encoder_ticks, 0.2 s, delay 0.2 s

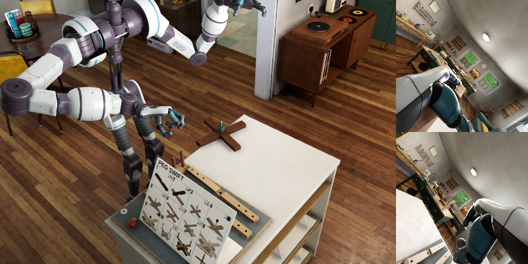R joints 109 68 -122 133 -16 -48 86, 642 -204 282, 69 0 -72, 64 48 61, 21, tips 24 28 134, 25 85 135, 8 55 93. L joints 17 38 47 131 69 -71 79, 518 488 562, 68 -72 -12, -73 -68 -3, 119, tips 21 14 152, 30 -130 154, 6 -130 154. Torso joints 551. Base. Camera 1613 -1044 1329, -54 55 -64, 74 67 -6
3290,2821,663,3562,1871,1501,3025,21,24,28,134,25,85,135,8,55,93,2244,2486,2587,3540,2829,1242,2947,119,21,14,152,30,-130,154,6,-130,154,551,0,0,2048

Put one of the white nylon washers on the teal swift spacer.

3333,2957,651,3532,1889,1609,2898,16,24,32,133,25,84,135,9,55,93,2243,2486,2586,3540,2828,1242,2947,119,21,13,152,30,-130,154,6,-130,154,552,0,0,2048
